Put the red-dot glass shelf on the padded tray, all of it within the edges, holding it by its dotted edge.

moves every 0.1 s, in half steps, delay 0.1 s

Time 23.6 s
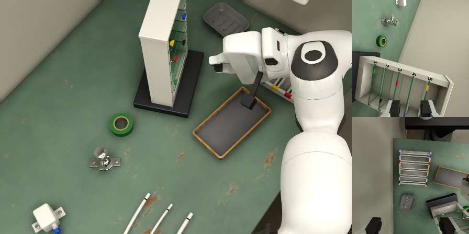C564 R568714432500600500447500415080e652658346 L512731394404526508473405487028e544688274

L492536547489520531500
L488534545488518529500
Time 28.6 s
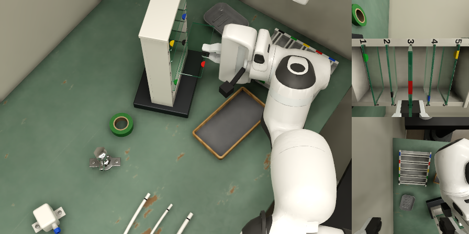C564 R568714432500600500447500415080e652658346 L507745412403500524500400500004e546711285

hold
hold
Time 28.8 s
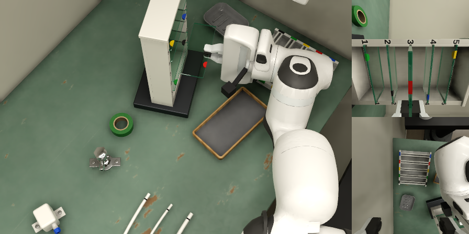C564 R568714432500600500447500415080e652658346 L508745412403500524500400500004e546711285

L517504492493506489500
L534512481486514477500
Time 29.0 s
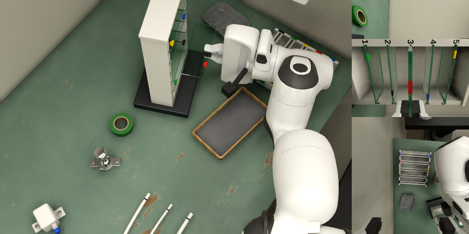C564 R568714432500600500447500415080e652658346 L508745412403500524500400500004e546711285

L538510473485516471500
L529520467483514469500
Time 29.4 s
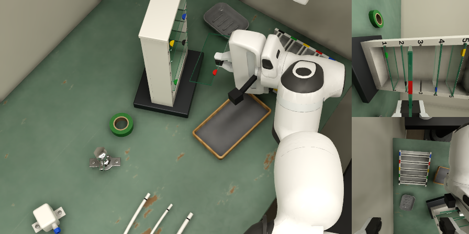C564 R568714432500600500447500415080e652658346 L515749407408521533482402512004e544696279

L523526464483514469500
L519528464483516469500
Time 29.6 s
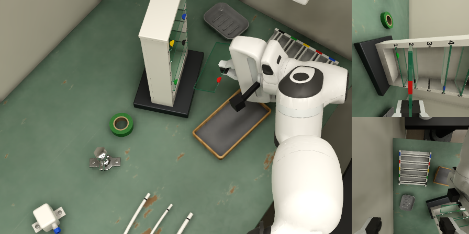C564 R568714432500600500447500415080e652658346 L518751403413532537473406519004e542689275

L519528464483516471500
L517530464483514471500
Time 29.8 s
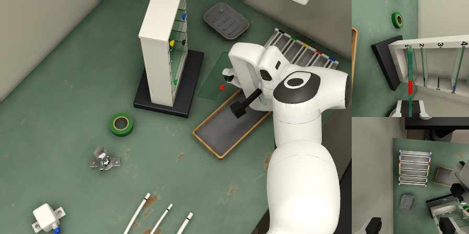C564 R568714432500600500447500415080e652658346 L521754399419544540464410527004e539684271

L517532464483514471500
L515534465483516471500
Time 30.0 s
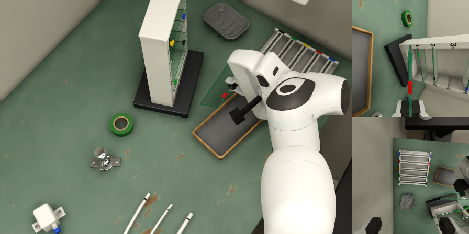C564 R568714432500600500447500415080e652658346 L523758395427554541457416534004e537681268

L513534467483516469500
L513536469483514469500e466488483
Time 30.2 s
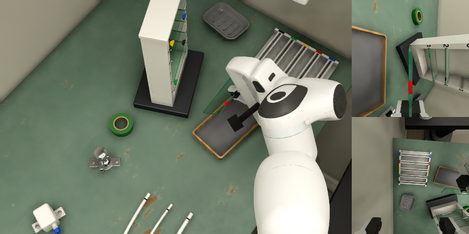C564 R568714432500600500447500415080e652658346 L525761390435564542451423542004e534678265

L512540471483514471500
L510540475486516473500
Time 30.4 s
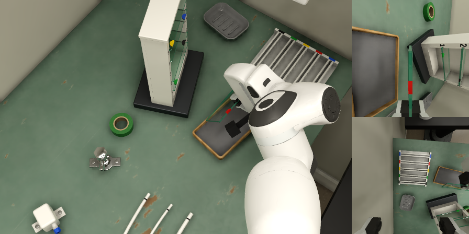C564 R568714432500600500447500415080e652658346 L526764388443571541447430548004e531676263

L507534483488514477500
L501528492490508481500
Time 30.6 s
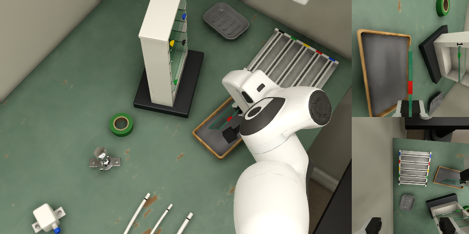C564 R568714432500600500447500415080e652658346 L528770384455580539443441556004e528676262

L500516498495504488500
hold
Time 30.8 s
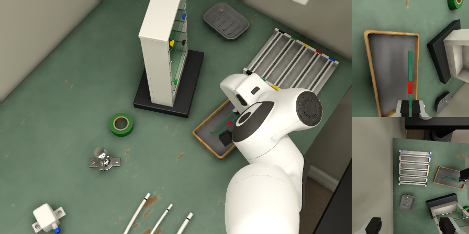C564 R568714432500600500447500415080e652658346 L528772383461584538441446560004e525677262

hold
L500500500
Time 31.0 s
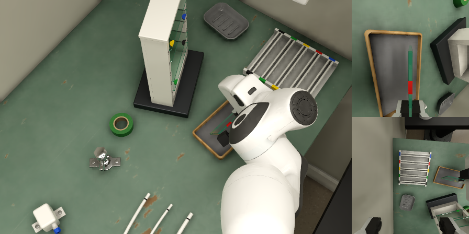C564 R568714432500600500447500415080e652658346 L528773383465586538440448561004e525677262

L498502502
L489512511
L480522522498500500500
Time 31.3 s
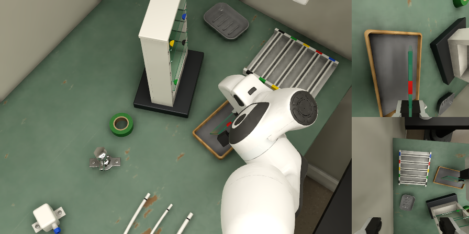C564 R568714432500600500447500415080e652658346 L528773383465586538440448561004e525677263

L476530522
L483530518
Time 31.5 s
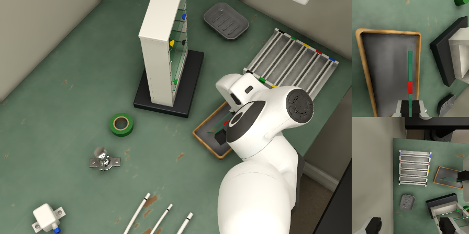C564 R568714432500600500447500415080e652658346 L526776385465586537440449562004e524680265

L491522511
L496512504502500502536
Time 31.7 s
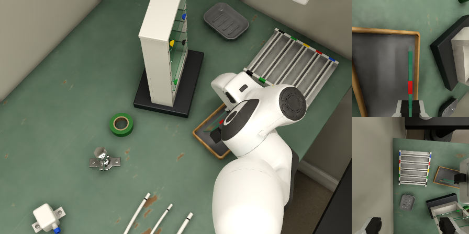C564 R568714432500600500447500415080e652658346 L524779387465586536440449562004e523682267

hold
hold
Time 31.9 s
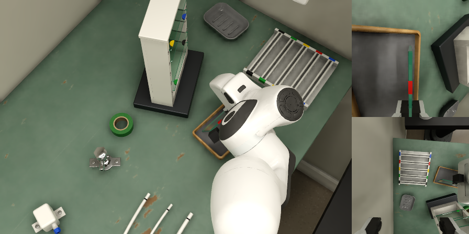C564 R568714432500600500447500415080e652658346 L523781388464586537440448561004e523683268

hold
hold
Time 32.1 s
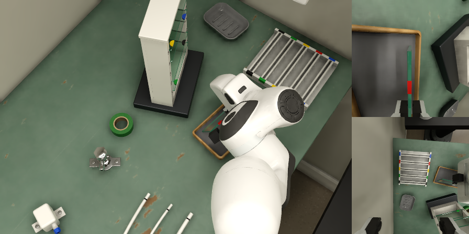C564 R568714432500600500447500415080e652658346 L524781388464585537440448561016e523683268

hold
L502502500
